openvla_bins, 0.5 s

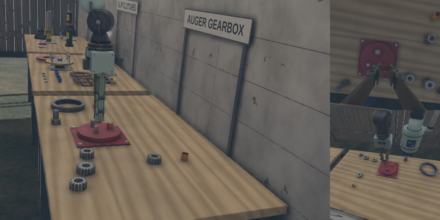R -248 14 1379, -7 96 29, 34 29 -89, 24. Camera 546, 10 -95 -29

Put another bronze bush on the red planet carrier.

123 132 130 128 128 128 0
